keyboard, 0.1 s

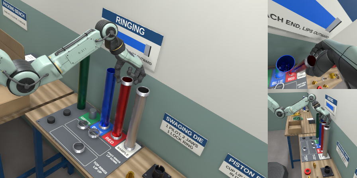R 72 561 919, 0 100 0, 97 0 24, 58, tips 19 18 149, 31 96 150, 8 96 150, -13 51 67. Camera 918, 10 55 83, 98 -18 0

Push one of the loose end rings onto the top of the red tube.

> z4 index 0 -1 0 middle 0 -1 0 ring 0 0 2
